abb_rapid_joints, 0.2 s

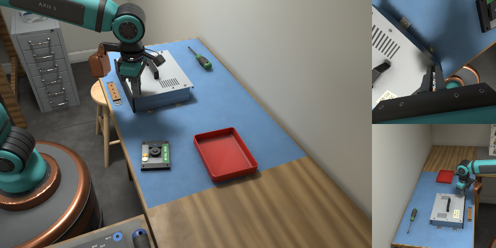R joints 29 -10 117 0 73 -168, 479 -230 72, 0 0 -100, -66 -76 0, 8. Camera 195 -957 633, 40 62 -67, 85 -52 3
MoveAbsJ [28.9,-10.4,117.3,0.1,73.0,-168.0], vmax, fine, tool0;
g_MoveTo 7.6;

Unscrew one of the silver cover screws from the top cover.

MoveAbsJ [28.9,-10.4,117.3,0.0,73.1,-162.4], vmax, fine, tool0;
g_MoveTo 0.3;
